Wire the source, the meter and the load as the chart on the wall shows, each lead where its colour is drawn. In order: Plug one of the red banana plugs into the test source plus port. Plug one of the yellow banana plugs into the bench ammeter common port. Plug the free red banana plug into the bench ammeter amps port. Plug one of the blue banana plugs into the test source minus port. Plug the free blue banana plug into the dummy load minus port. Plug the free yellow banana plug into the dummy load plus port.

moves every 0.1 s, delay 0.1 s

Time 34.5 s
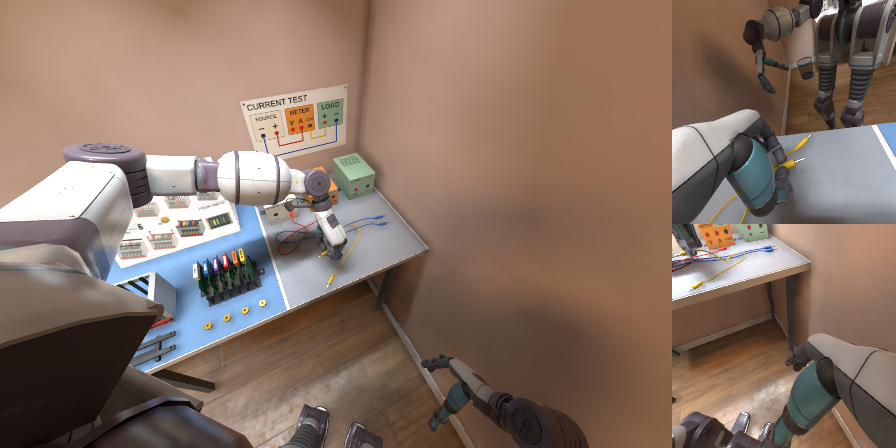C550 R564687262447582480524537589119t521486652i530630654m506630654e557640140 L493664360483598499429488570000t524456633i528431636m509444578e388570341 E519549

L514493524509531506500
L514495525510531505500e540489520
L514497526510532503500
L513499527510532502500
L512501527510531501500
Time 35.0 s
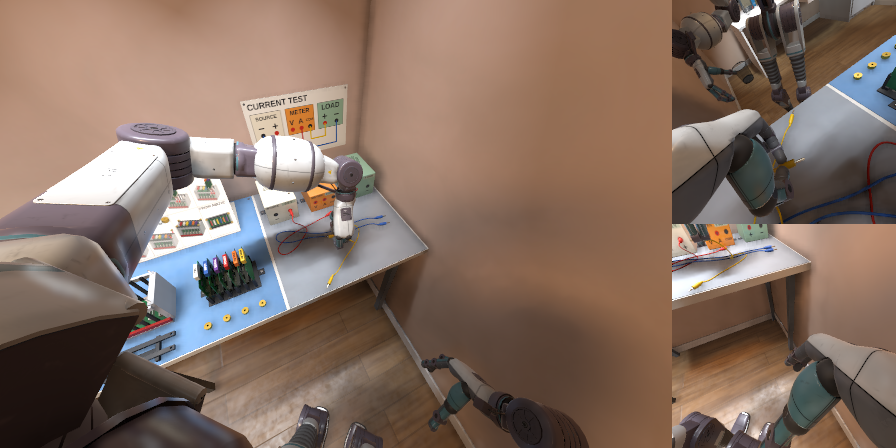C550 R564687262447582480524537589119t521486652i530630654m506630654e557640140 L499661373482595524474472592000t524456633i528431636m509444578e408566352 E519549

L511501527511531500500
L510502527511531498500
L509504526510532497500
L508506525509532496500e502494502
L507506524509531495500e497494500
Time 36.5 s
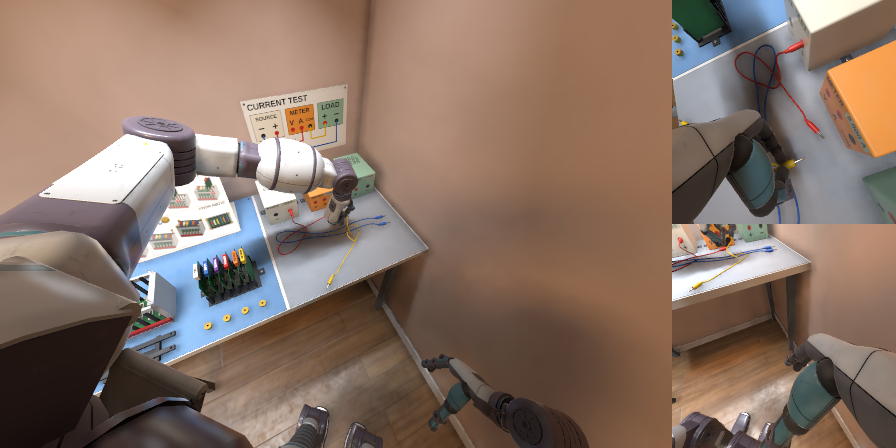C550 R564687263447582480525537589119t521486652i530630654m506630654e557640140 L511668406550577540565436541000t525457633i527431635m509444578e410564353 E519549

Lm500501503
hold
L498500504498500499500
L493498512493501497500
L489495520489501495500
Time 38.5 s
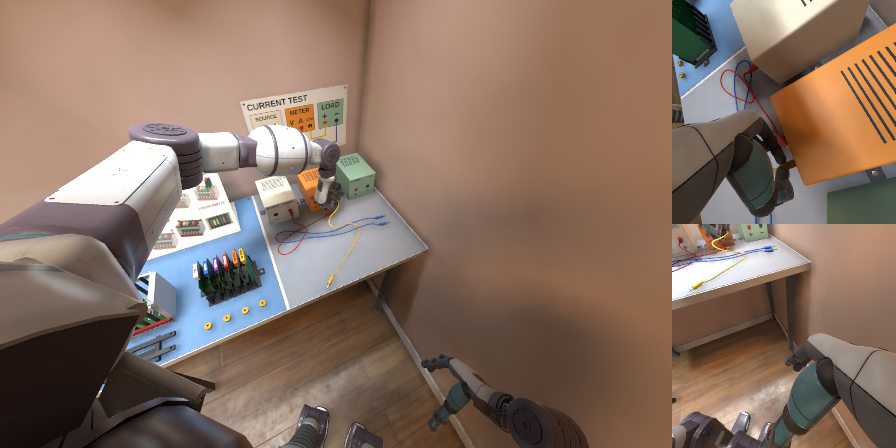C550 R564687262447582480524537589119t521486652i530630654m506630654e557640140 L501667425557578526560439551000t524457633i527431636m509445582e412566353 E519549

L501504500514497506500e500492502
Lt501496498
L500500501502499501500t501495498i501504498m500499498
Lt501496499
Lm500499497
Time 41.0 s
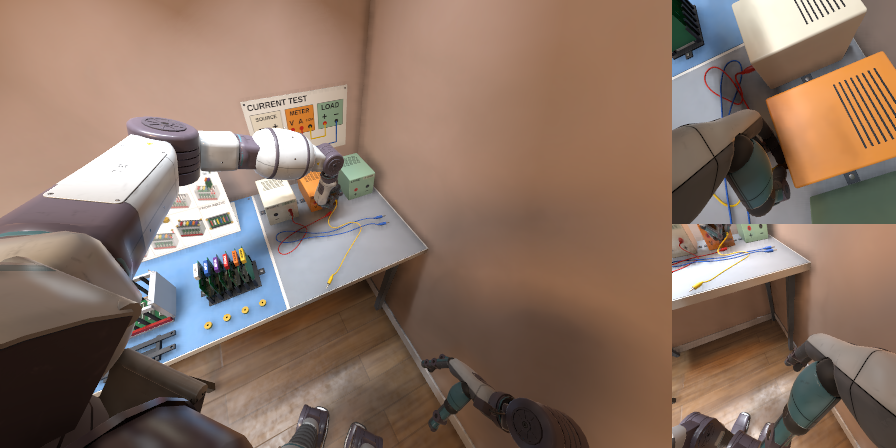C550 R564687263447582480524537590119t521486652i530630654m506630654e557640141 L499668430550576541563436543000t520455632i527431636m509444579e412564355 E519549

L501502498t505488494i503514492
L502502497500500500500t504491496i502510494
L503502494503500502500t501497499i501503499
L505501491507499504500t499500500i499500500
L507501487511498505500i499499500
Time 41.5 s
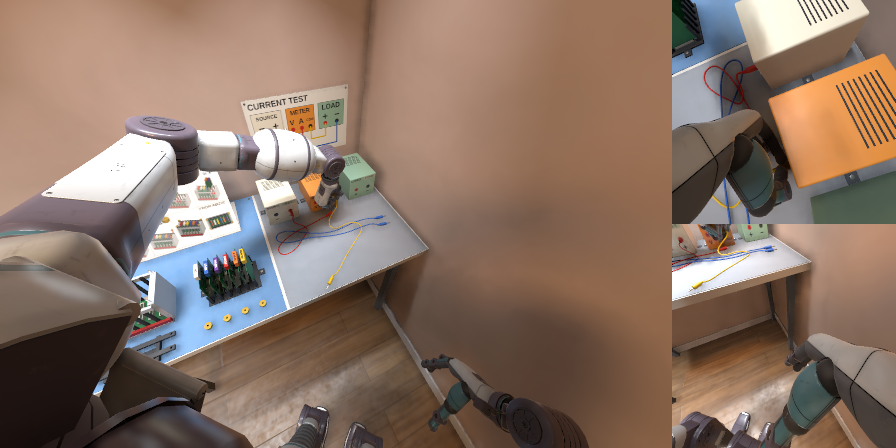C550 R564687262447582480525537589119t521486652i530630654m506630654e557640140 L500668428548576544564435541000t522456633i528432636m509444578e412563354 E519549

L509501487512497506500t498500499i499498500
L506500493508498504500t499501500
Lt500503500i499496500m500501503
L500501499501500500500t502507500i499491499m500501507
Lt503508500i499488498m500500507
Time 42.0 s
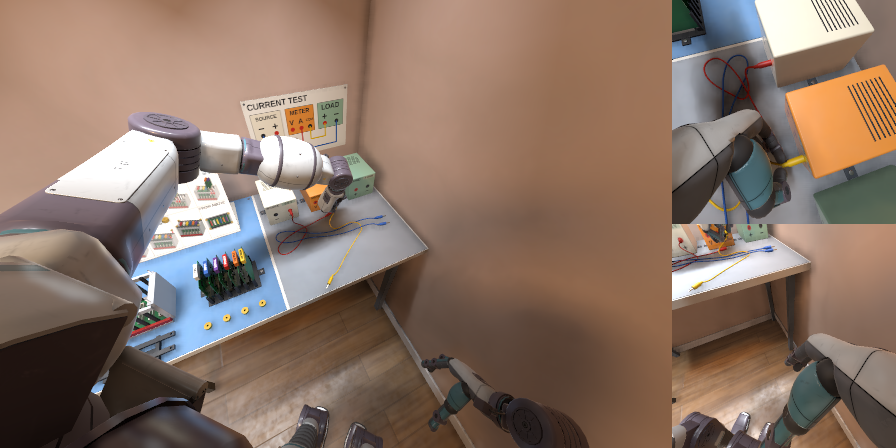C550 R564687262447582480524537589119t521486652i530630654m506630654e557640140 L502668425542572556567434534001t520458633i527428636m509445580e413562354 E519549

Lt503505501m500500507
Lt502501501i500497500m500500507
Li500501501m500501506
L499497494i500502501m500501504
L498492485i500502500m500500502
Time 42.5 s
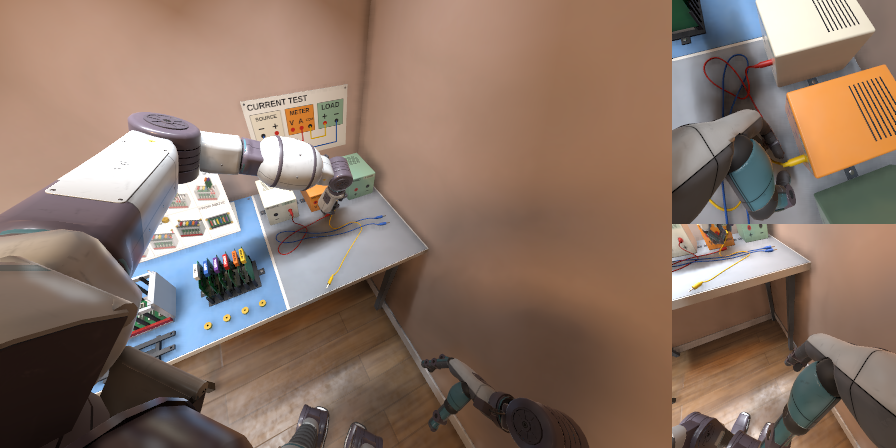C550 R564687262447582480524537589119t521486652i530630654m506630654e557640140 L502668424542571556567434534011t524463634i526419635m509446591e413563354 E519549

L493486475499501501500e484488496
L487483466499503501500e477485494
L483484468496511505500
L480489474493520510500
L480491483492526513500
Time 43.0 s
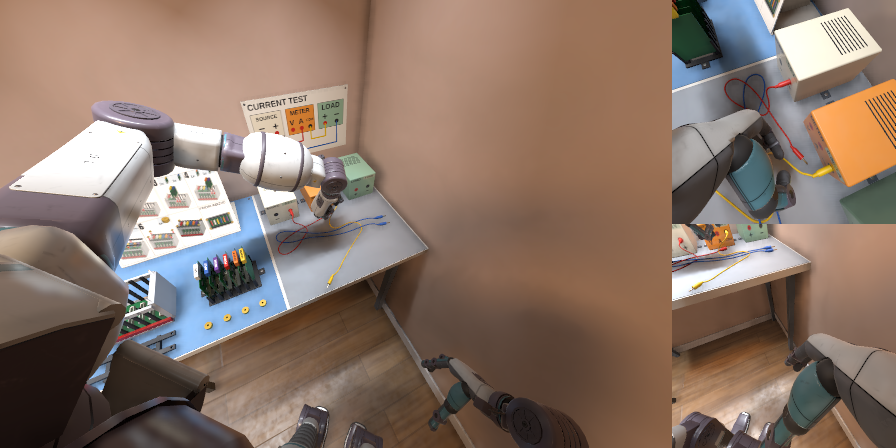C550 R564687263447582480524537589119t521486652i530630654m506630654e557640140 L496661410544576548574439528010t524463634i526420635m509446593e403556352 E519549

L479495488492528514500
L480498491494528515500
L480499492496527516500e500485501
L481500494498527516500e502486502
L482503495500528516500e502489501
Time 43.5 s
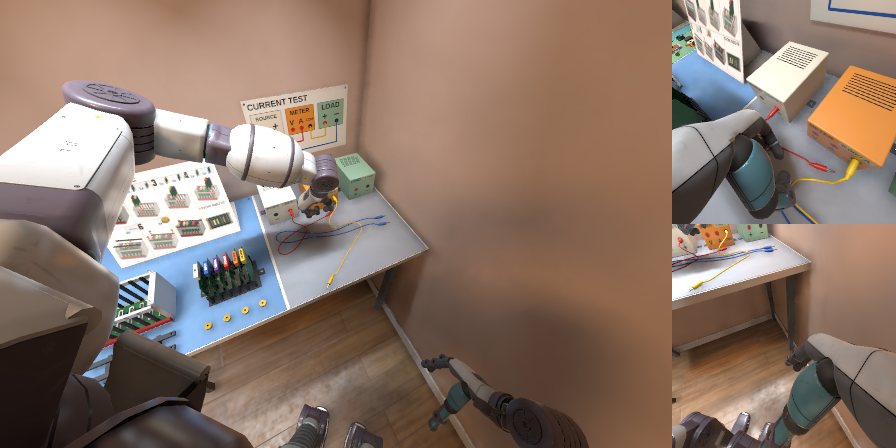C550 R564687263447582480525537589119t521486652i530630654m506630654e557640140 L486660402539590520592461494010t524463634i526420635m509446593e399549351 E519549

L483506496501527516500e502492501
L485506498503527515500e502492501
L488509498504525514500e498502499
L491509498506523512500e494511497
L493510499505518509500e495510498
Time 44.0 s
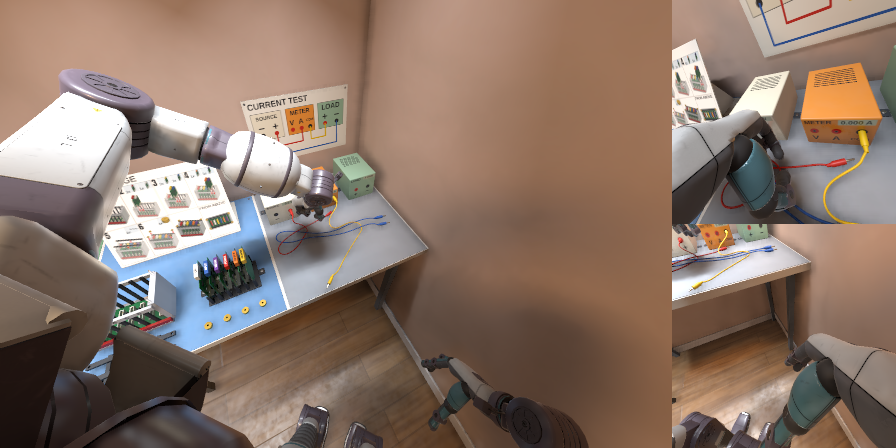C550 R564687263447582480524537589119t521486652i530630654m506630654e557640140 L476663400517598508582491443010t524463634i526420635m509446593e399545351 E519549

L494513499504512506500e499507500
L497510500503506503500e501504500
hold
hold
hold
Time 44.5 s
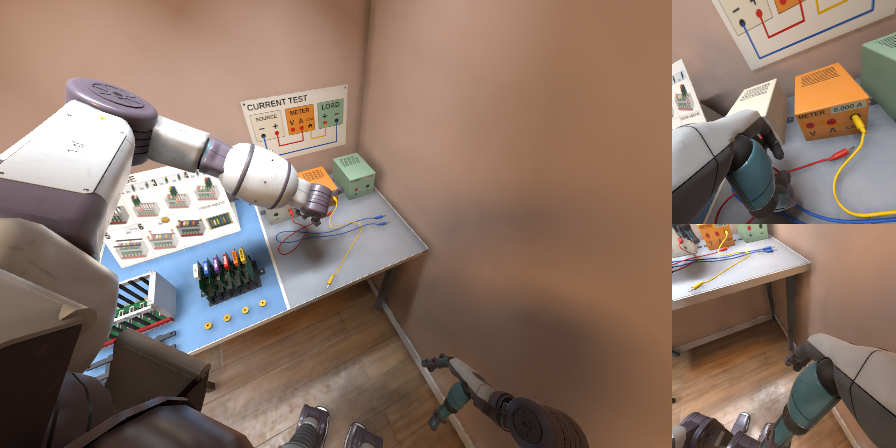C550 R564687263447582480525537590119t521486652i530630654m506630654e557640140 L474667400510599511572501431010t524463634i526420635m509446593e398548350 E519549

hold
hold
L504507504500501500500t500503500i500497500
L507513508500503500500t500505500i499496500
L508516510500503500500
L508515510500503499500
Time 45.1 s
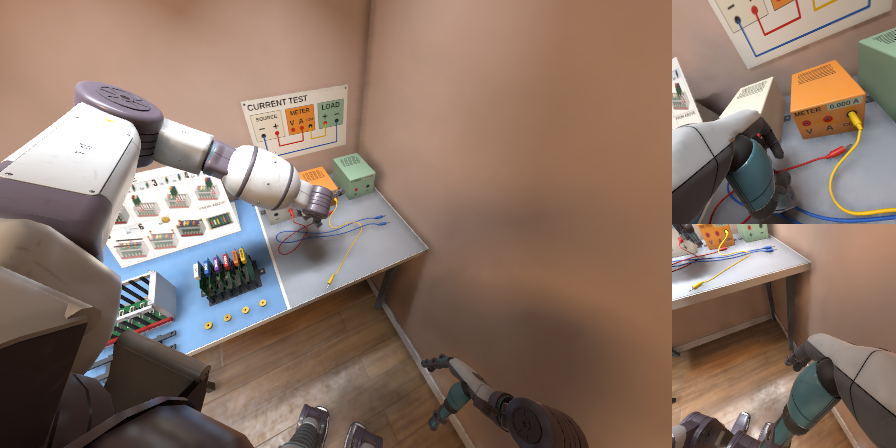C550 R564687263447582480524537589119t521486652i530630654m506630654e557640140 L475671401510599511571500429014t524466634i526418635m509446593e400550351 E519549

L504516507i500499500
L499515504
L498513502
L498511501
L499508500
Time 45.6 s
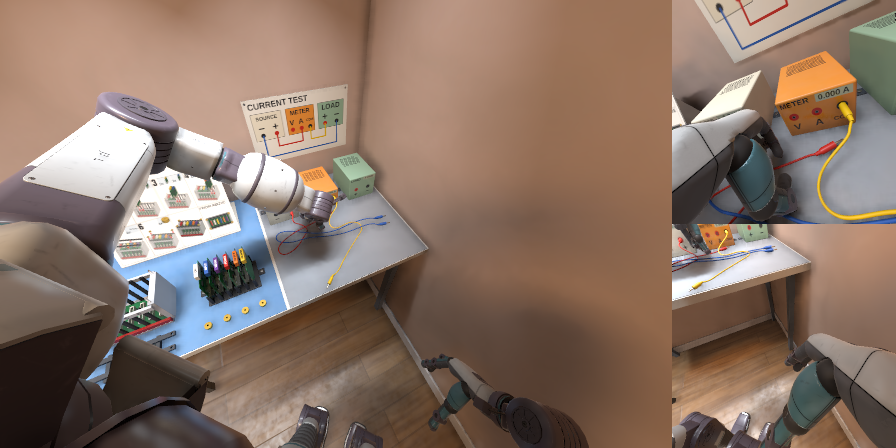C550 R564687263447582480525537589119t521486652i530630654m506630654e557640140 L476679405511599510569500427017t524468634i525416635m509446593e404555352 E519549

L500505500
L501504500
L500503500t500498500i500502500
Lt500495500i500505500
hold
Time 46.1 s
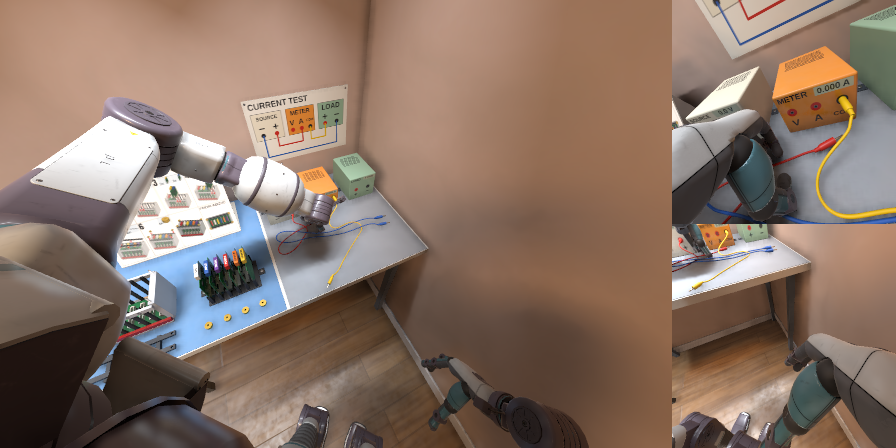C550 R564687263447582480524537589119t521486652i530630654m506630654e557640141 L476681405511599510569500427017t524468633i526416635m509446593e405556353 E519549

Li500505500
Li500505500
hold
Lt500498500i500504500
Lt500498501i500504501
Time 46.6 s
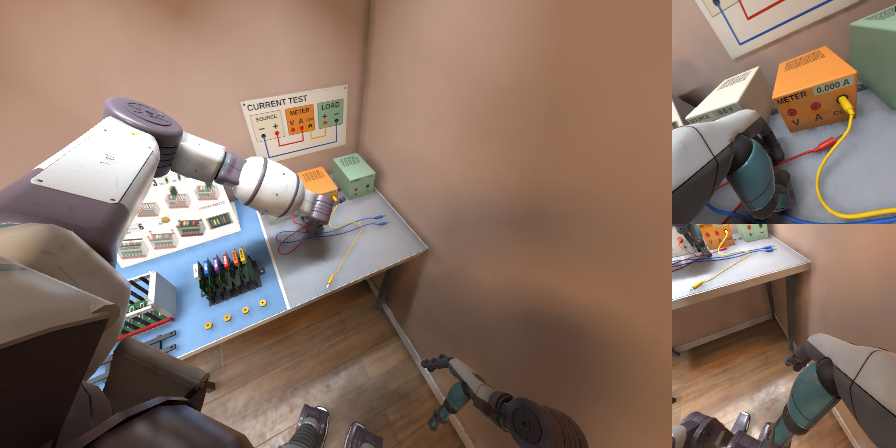C550 R564687263447582480524537589119t521486652i530630654m506630654e557640140 L476681405511599510569500427008t524463633i526424635m509446593e404556353 E519549

Lt500497501i500504501
Lt500497501i500504501
Lt500496500i500505500
Lt500496500i501505500
Lt500496500i501505500
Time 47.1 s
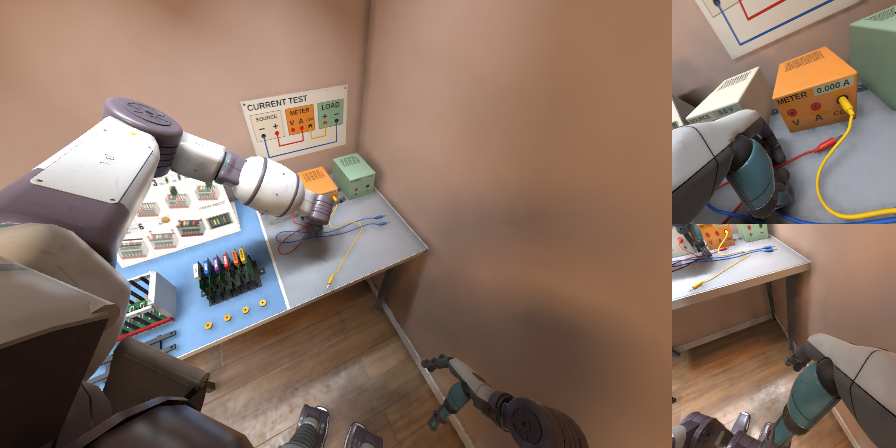C550 R564687263447582480524537589119t521486652i530630654m506630654e557640140 L476681405511599511569500427002t524459633i527429636m509446593e404556353 E519549

Lt500496500i501505500
Li500504500
Lt500496500i500504499
Li500503499
Lt500496500
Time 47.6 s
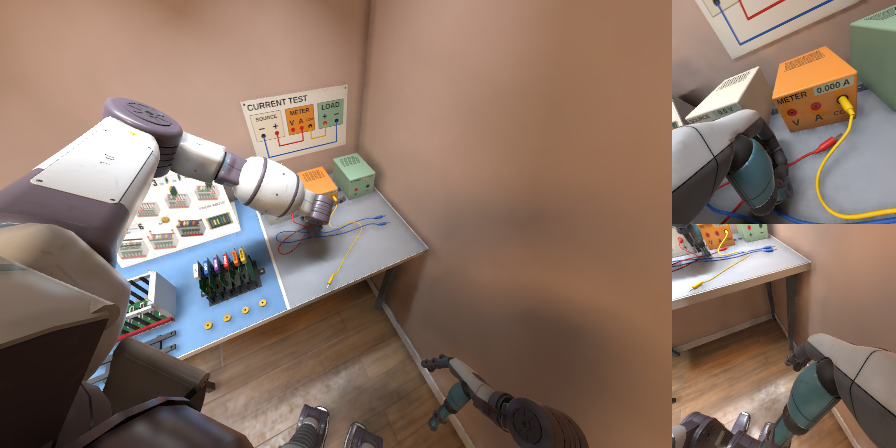C550 R564687263447582480524537589119t521486652i530630654m506630654e557640140 L476681405511599511569500427000t524454633i528436635m509446593e404556352 E519549

Lt501497499i501504498
Lt502488494i503513492m500500497
Lt503480488i504520486m500501496
Lt503477486i505522484m500500496
Lm500500496
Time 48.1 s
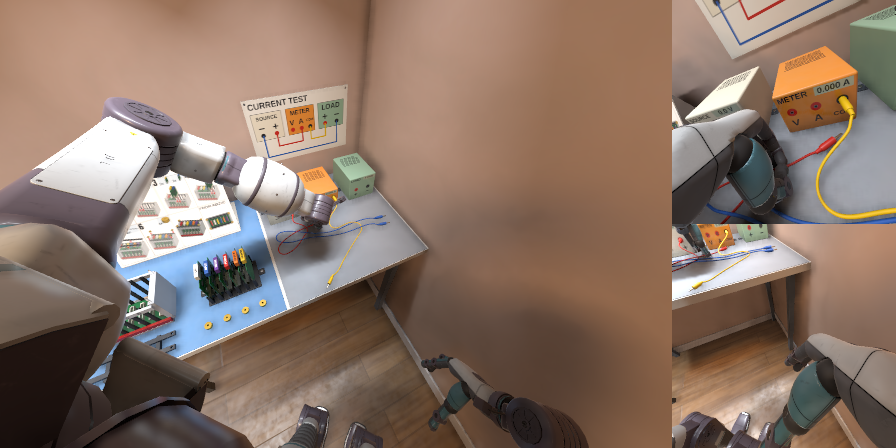C550 R564687263447582480524537589119t521486652i530630654m506630654e557640140 L476681405511599511569500427000t525453633i528436635m509446589e404556352 E519549

Lm500500496
Lm500500496
Lt503477486m500500496
Lm500500496
L500502499m500500496
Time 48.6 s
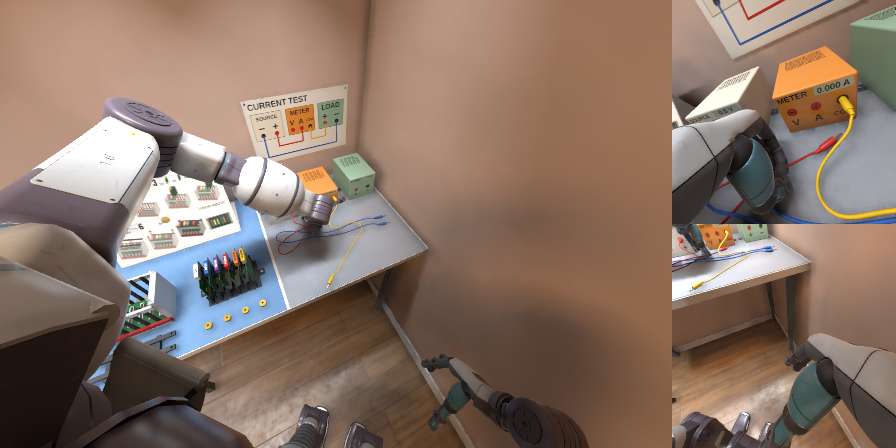C550 R564687263447582480525537589119t521486652i530630654m506630654e557640140 L476681405511599511569500427000t525452633i528436635m509446583e404556352 E519549

L500497493
L500493487m500499498
L500493481i505522483m500499498e496494499
L500497477t503480489i505520486m500499498
L500500476t502484491i504516489m500499497
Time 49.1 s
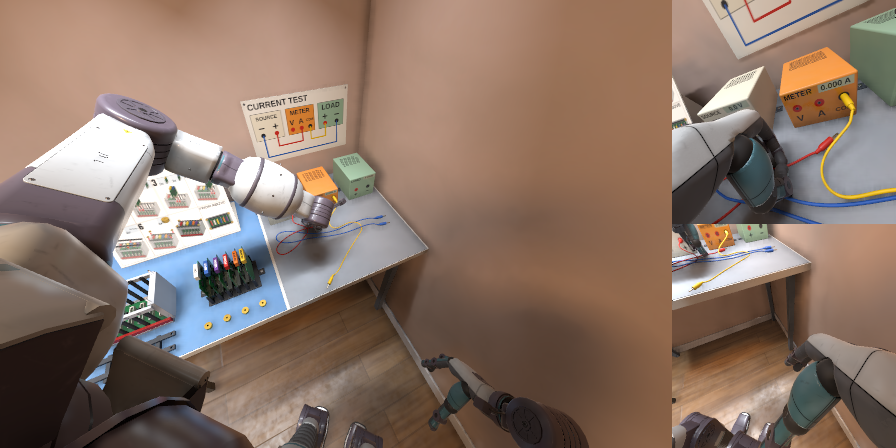C550 R564687263447582480525537590119t521486652i530630654m506630654e557640140 L477679399511599511569500427000t525452633i528436635m509445579e403555352 E519549

L500501476t502488494i503513492
L500501476t501489494i502512492m500499499
L500501476m500500501
L500501479i502512492
L501500484t500489494
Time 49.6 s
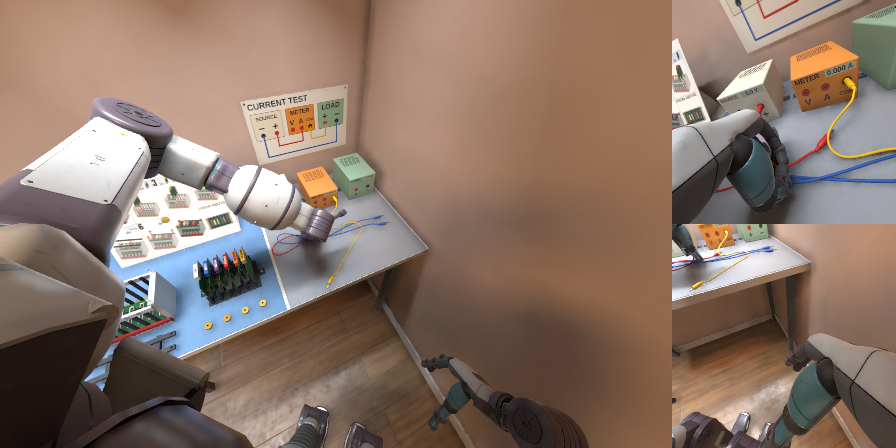C550 R564687263447582480524537589119t521486652i530630654m506630654e557640140 L476679386511599511569500428000t526453633i530436636m509444577e400556351 E519549

L501500491t499494496i499506495m500501504
L500501497t499503498i498493498m500501507
Lt499510500i497485499m500502511
Lt500511501i498484500m500501507
Li499490501m500500507
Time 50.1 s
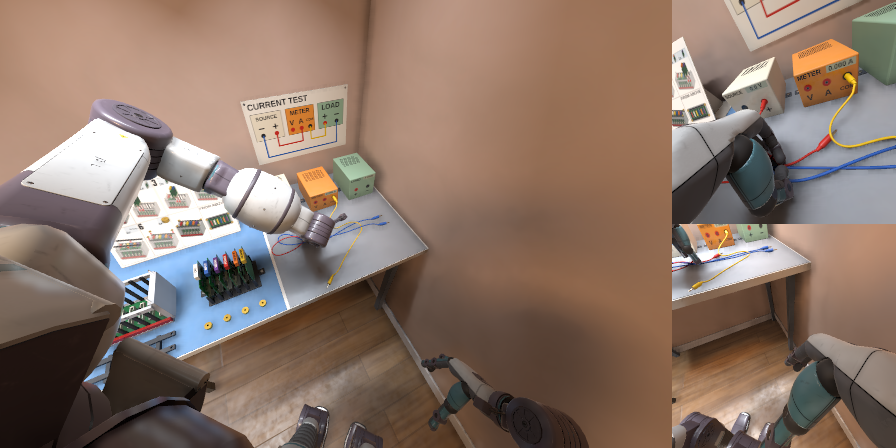C550 R564687263447582480525537589119t521486652i530630654m506630654e557640140 L477679382511599510569500428002t524458632i527426634m509446587e400557350 E519549

Lt500503501m500500505
hold
L500499500
L500492500
L500486501
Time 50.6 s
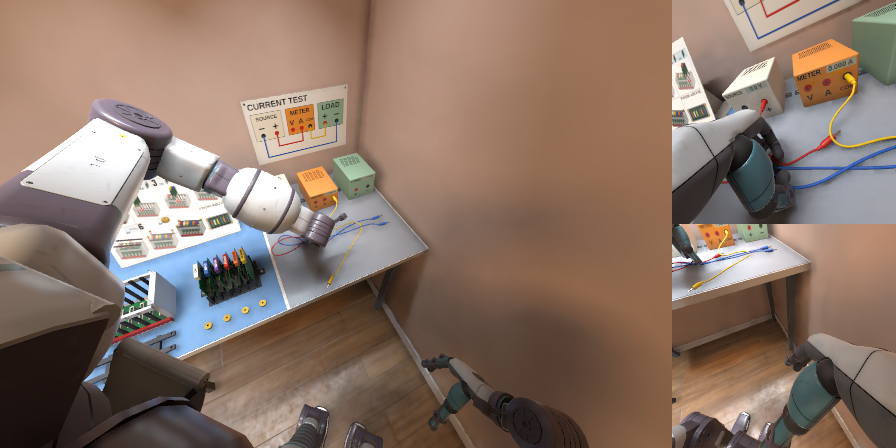C550 R564687263447582480524537589119t521486652i530630654m506630654e557640140 L477679382511599510569500428010t524463634i526420635m509446593e400556350 E519549

L501483503500496500500e501490502
L501484507500491500500
L502485515500484501500
L503484523500478501500
L505487525500476500500
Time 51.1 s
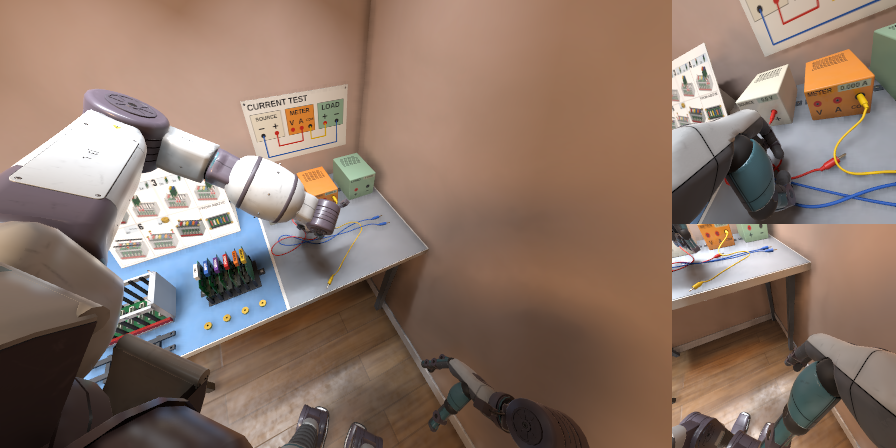C550 R564687263447582480525537590119t521486652i530630654m506630654e557640140 L477670387509599513581500441010t524463634i526420635m509446593e401553351 E519549

L505492524500477500500
L503498518500482501500
L502503512500487501500
L501503505500493500500
hold
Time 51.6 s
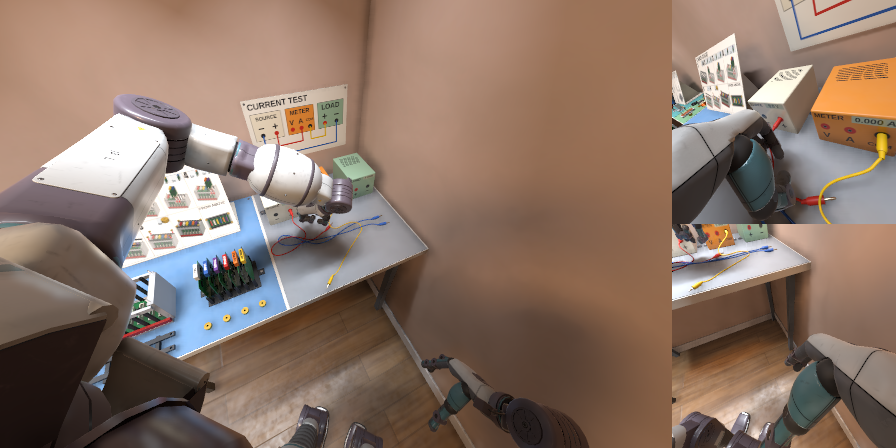C550 R564687262447582480524537589119t521486652i530630654m506630654e557640140 L478668397504599515596500471010t524463634i526420635m509446593e410555354 E519549

L499500500
hold
hold
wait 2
L500501500
hold
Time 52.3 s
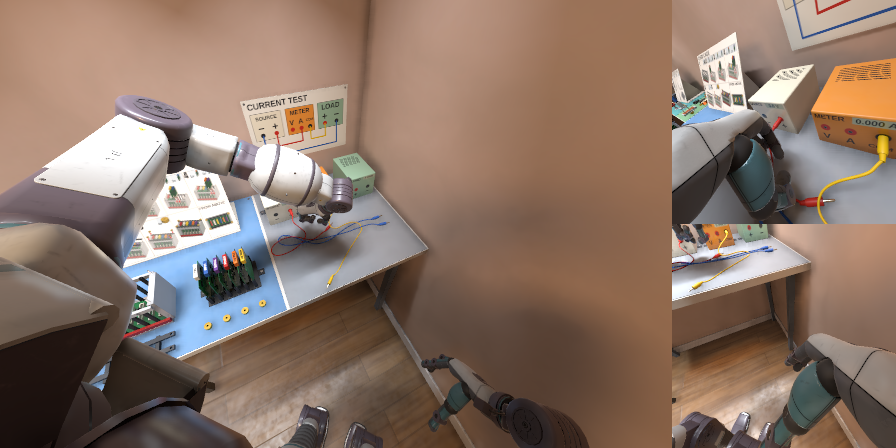C550 R564687262447582480524537589119t521486652i530630654m506630654e557640140 L478668397504599515596500472010t524463634i526420635m509446593e410556354 E519549

hold
hold
L508502500500509500500
L515504501500517500500e505494502
L518508501500520500500
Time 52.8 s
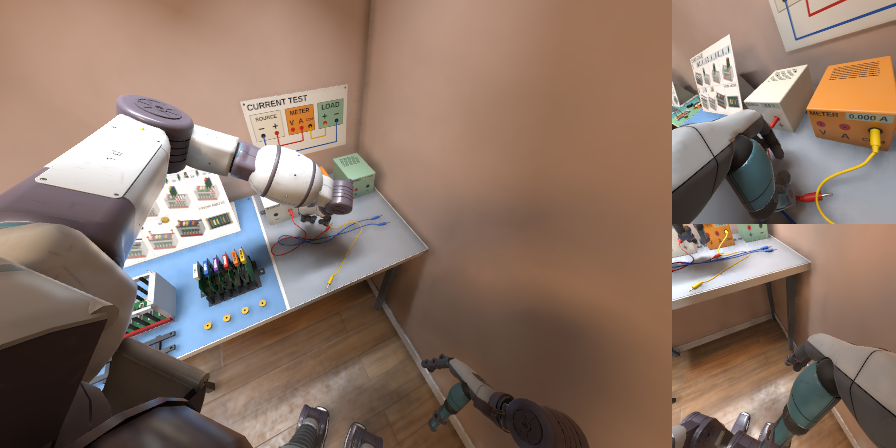C550 R564687262447582480525537589119t521486652i530630654m506630654e557640140 L481669397506599514593500463010t524463634i526420635m509446593e411556355 E519549

L518510502500520500500
L517516500500520500500
L516517501500519499500
L510518500500512499500
L503517500
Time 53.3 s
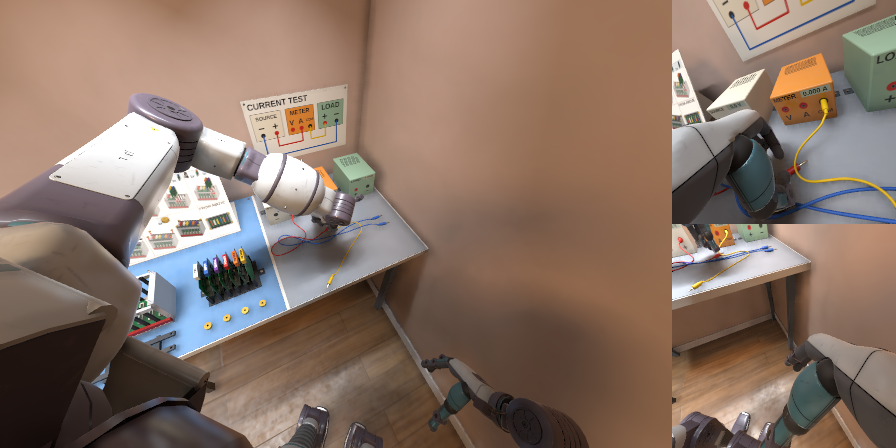C550 R564687262447582480524537589119t521486652i530630654m506630654e557640140 L489675398509599511576500435010t524463634i526420635m509446593e414556356 E519549

L500515500
L500510500
L500506500
L499504500t500497500i500501500
L499504500t500494500i500505500
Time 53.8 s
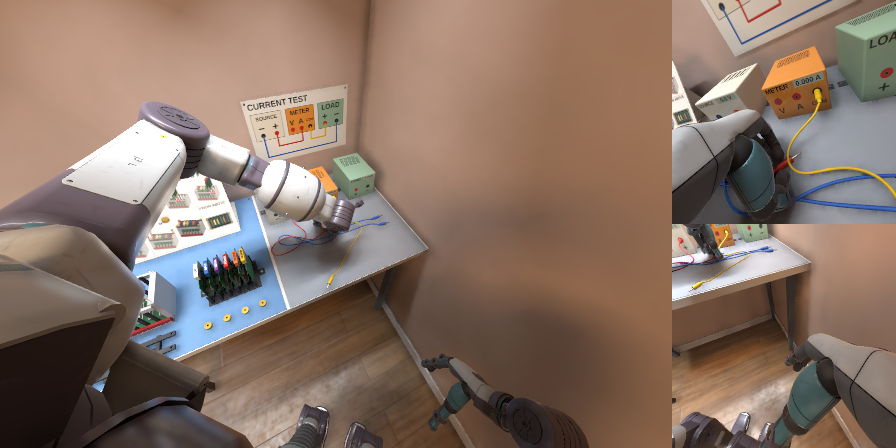C550 R564687263447582480525537590119t521486652i530630654m506630654e557640140 L490681398510599511574500432010t524463633i526420635m509446593e416560356 E519549

hold
Lt500497501i500504501
Li500504501
Lt500499501i500504501
Lt500498500i501505500
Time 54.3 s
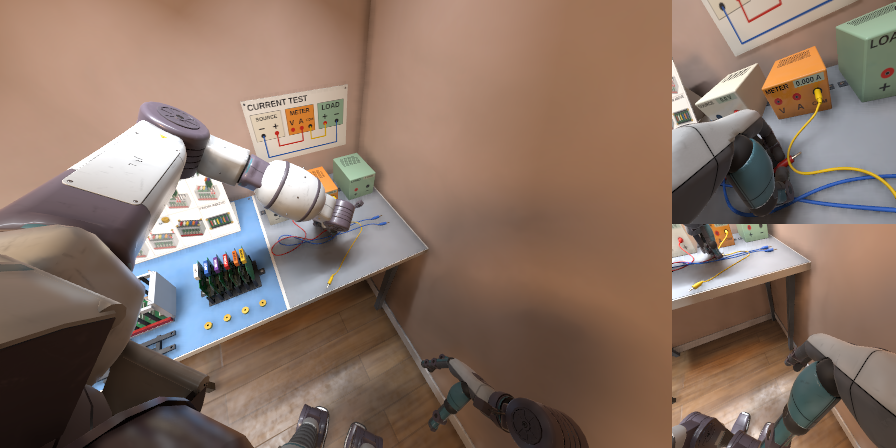C550 R564687263447582480524537589119t521486652i530630654m506630654e557640140 L490681398510599511574500432001t524457633i527426635m509446593e416560356 E519549

Lt500502500i501505500
Lt500500499i500502499
Lt500496499i500504498m500500497
Lt501493498i501505497m500501496
Li501505498
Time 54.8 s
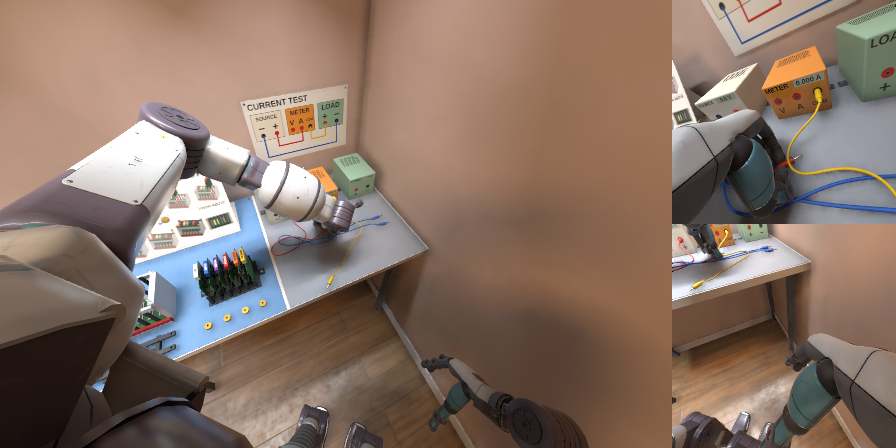C550 R564687263447582480524537589119t521486652i530630654m506630654e557640140 L490681398510599511574500432000t524457632i527429634m509446591e416560356 E519549

Lm500500496
Lm500500496
hold
L499502499m500500496
L495500496500500500500
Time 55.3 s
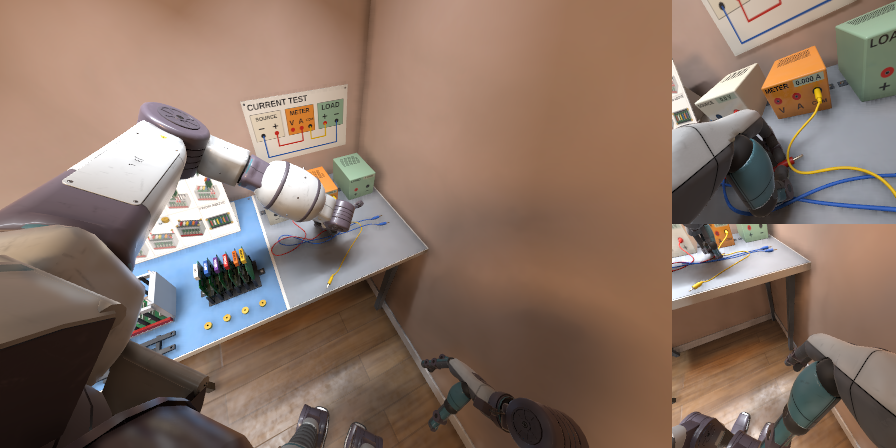C550 R564687263447582480524537589119t521486652i530630654m506630654e557640140 L490681398510599511574500432000t524456632i527430634m509447585e416560356 E519549

L491497492m500500496
L487496489
L485495487i501505498m500499497
L486493488
L490488491
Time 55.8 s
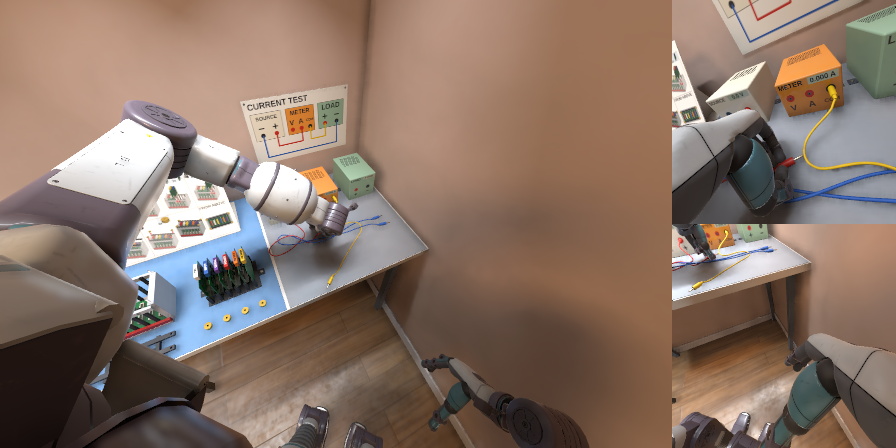C550 R564687263447582480524537590119t521486652i530630654m506630654e557640140 L485680393510599511574500432000t524456632i527430635m509446581e410558354 E519549

L495482495t501494498i501505498m500498499e491487498
L500478499499499500500e495485500
L507472502497493498500e498485501
L511470503494485495500t500497499i500504498e499488501
L514473506492478491500e500493501
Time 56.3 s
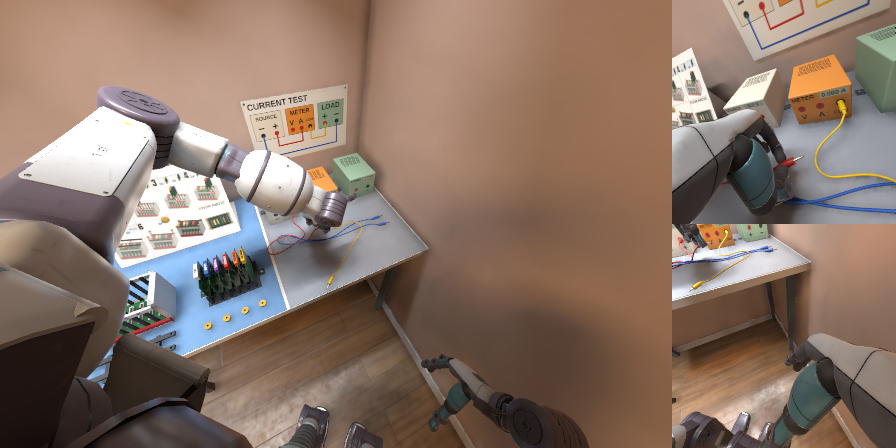C550 R564687262447582480524537589119t521486652i530630654m506630654e557640140 L484667391512599510578496438000t524455632i528430635m509444579e406552353 E519549

L514483506491473488500t501497499e501501500
L514492506491470486500t502496498e500507499
L515495507493470485500t502495498i501505498e499509498
L515500507495470484500t501494498e497512498
L514503507496470484500i501506497e494514497
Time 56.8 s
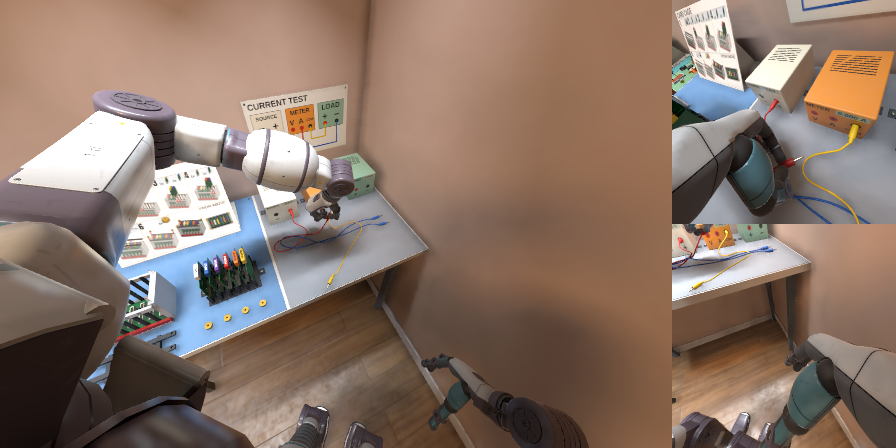C550 R564687263447582480525537589119t521486652i530630654m506630654e557640140 L493660395533594508594469487000t524455633i527430635m509444579e406553353 E519549

L513506506498471483500e492516495
L512509506501471483500e490516493
L509511506502473485500
L506513505503476487500
L504514506503483490500
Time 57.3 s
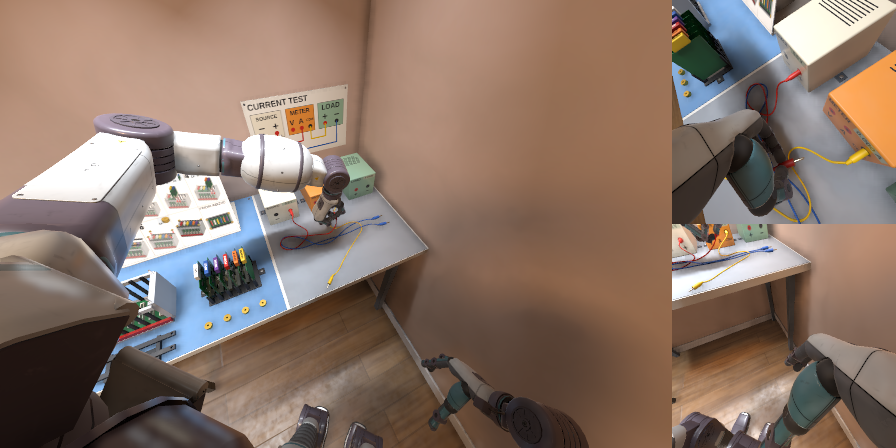C550 R564687263447582480524537589119t521486652i530630654m506630654e557640140 L500664399549582530575443534000t523455633i527430635m509444579e402561351 E519549

L502514507503490494500
L500509505502495497500
hold
L500500500
hold
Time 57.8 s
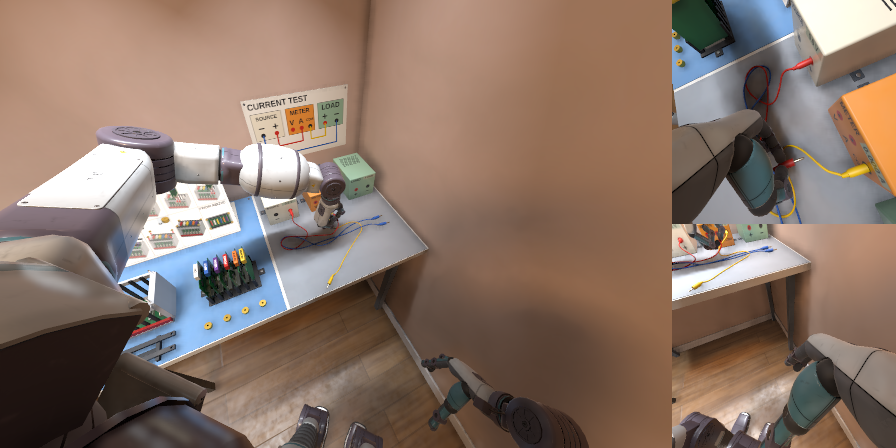C550 R564687263447582480525537589119t521486652i530630654m506630654e557640140 L501669402550576540564436542000t523455633i527430635m509444579e400566349 E519549

hold
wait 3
L495497509494501497500
L490495519489502495500
L487493526487502494500
L486494527488502494500
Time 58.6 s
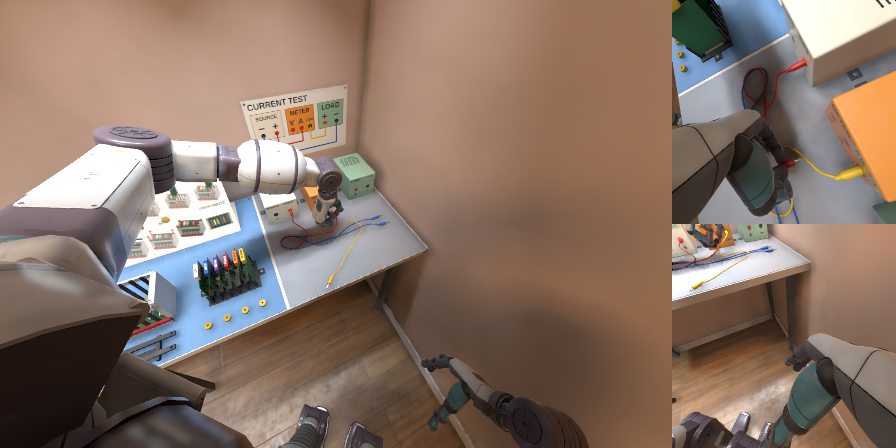C550 R564687263447582480525537590119t521486652i530630654m506630654e557640140 L499667406554578533563437546000t523455633i527430635m509444579e399566349 E519549

L488495526490501495500
L489496522492501496500
L493497516
L494499512499500499500
L496500508499500500500
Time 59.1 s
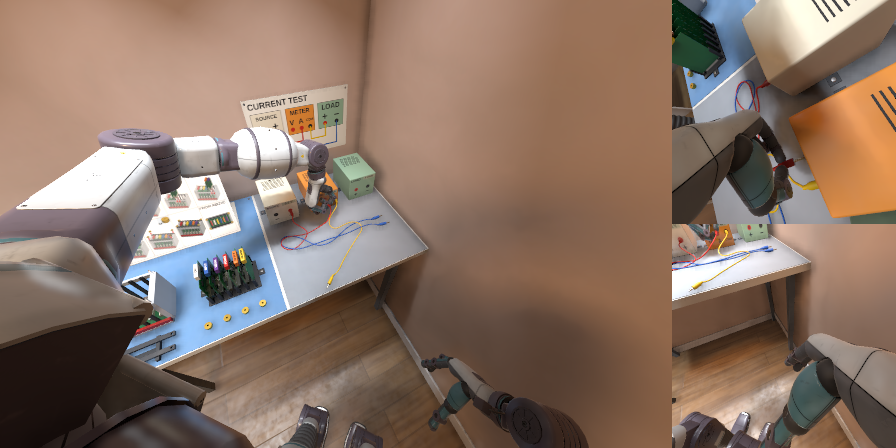C550 R564687263447582480525537589119t521486652i530630654m506630654e557640140 L493665417561577519559440555000t523455633i527430635m509444579e401567349 E519549

L497501506
L499501504
L500503502
L500504501
L500504500502500501500
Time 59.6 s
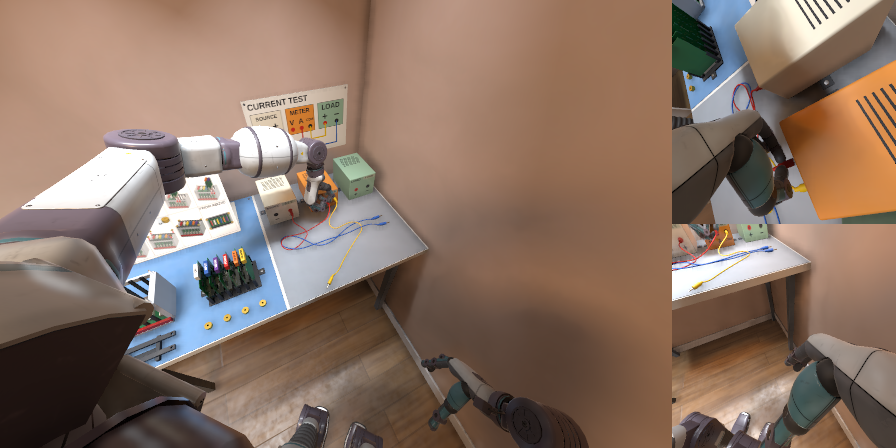C550 R564687263447582480525537589119t521486652i530630654m506630654e557640140 L492665420561577518559441555000t523455633i527430635m509444579e403568350 E519549

L501504500508498503500
L501505500513497506500i501505498
L500505500516497508500t502497499i500503499e497491501
L500504501515497507500t502496499m500501500e499492502
L501502501510498504500t503496498i501504498
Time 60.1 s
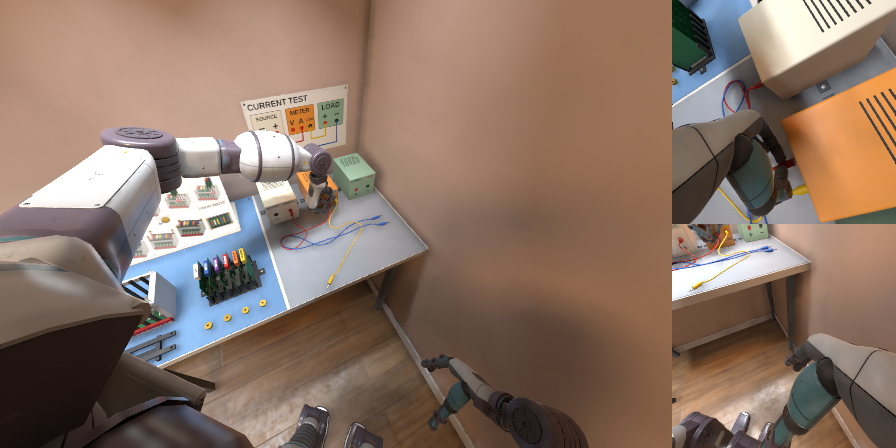C550 R564687263447582480524537589119t521486652i530630654m506630654e557640140 L492668421554578533562437547000t523455633i527430635m509444579e402566350 E519549

Lt502495498i501505498
Lt501497498i500503498
Lt501497499m500500501
Lt501495498i501505497m500500502
Lt502490496i502510495m500500503
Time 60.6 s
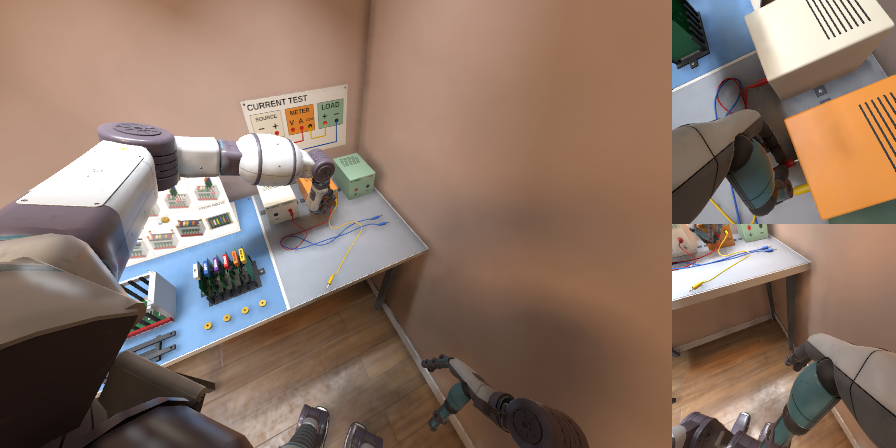C550 R564687263447582480525537589119t521486652i530630654m506630654e557640140 L492668421550576541564435542000t524455633i527429636m509445579e401565350 E519549

L499501501t503483492i504516491
L498501503t502485493i503515492m500500499
L497501505i503515491
L496500507t503483491i504518489m500500498
L496500508t504481489i504520487
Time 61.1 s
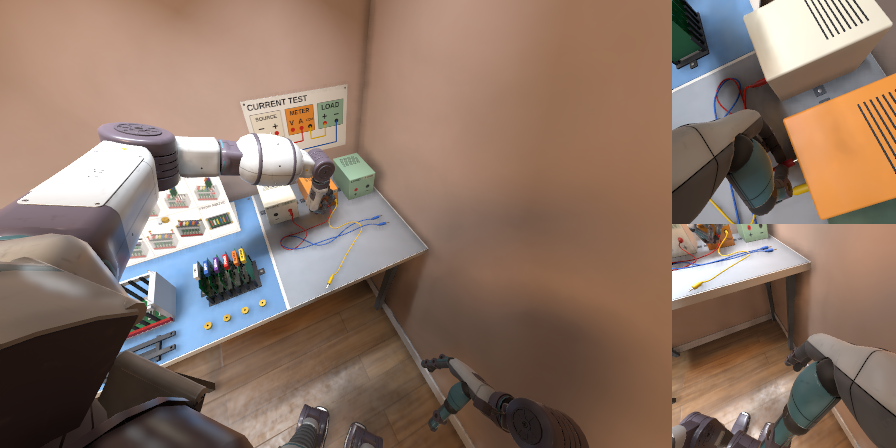C550 R564687263447582480524537589119t521486652i530630654m506630654e557640140 L492668422550576540564436542000t523454633i527429636m509445580e402565350 E519549

L496501508t505479487i505522485m500500499
L496501508t505478487i505523484
L495501510
L495501511
L494502512
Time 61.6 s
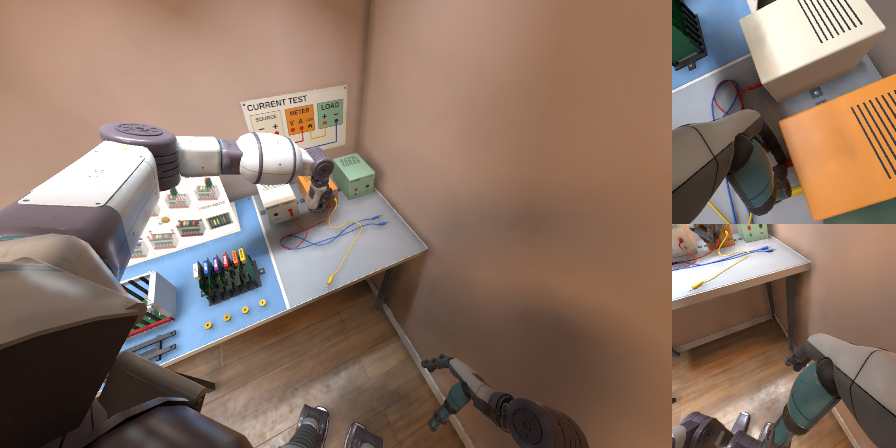C550 R564687263447582480524537590119t521486652i530630654m506630654e557640141 L491668424550576540564436542000t522453632i527429636m509445579e402565351 E519549

L495502512
hold
L496502509
hold
hold
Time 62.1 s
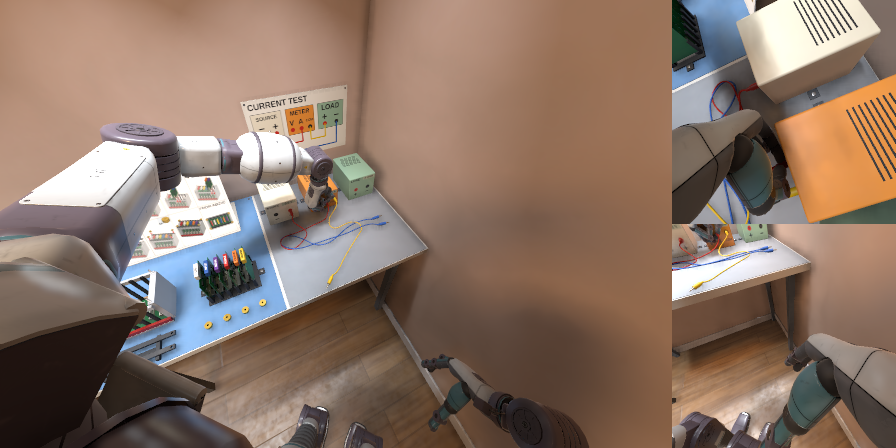C550 R564687263447582480524537590119t521486652i530630654m506630654e557640141 L490668426550576540564436542000t521453632i527429636m509445579e402565351 E519549

L498502505t506482490i504520487m500499499
L500502500t505486493i503516490
L501502498t505489495i503513493
L501502498500500500500t502492496i500509495
L502502496503499502500t500497499i498504499
L504502492507499504500t498500499i498500500
